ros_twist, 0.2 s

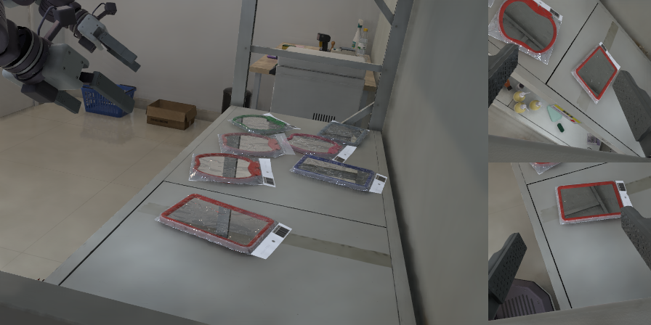R 398 81 295, 31 75 -58, 95 -22 23, 104. L 260 500 284, 86 8 -50, 30 -88 37, 104. Camera 766 -591 517, -16 91 -37, 97 22 12

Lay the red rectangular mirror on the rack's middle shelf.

right_twist: {linear: {x: 0.000, y: 0.000, z: 0.000}, angular: {x: 0.00, y: 0.00, z: 0.00}}
right_gripper: {position: 0.104}
left_twist: {linear: {x: 0.072, y: 0.022, z: 0.042}, angular: {x: 0.14, y: 0.09, z: -0.07}}
left_gripper: {position: 0.104}
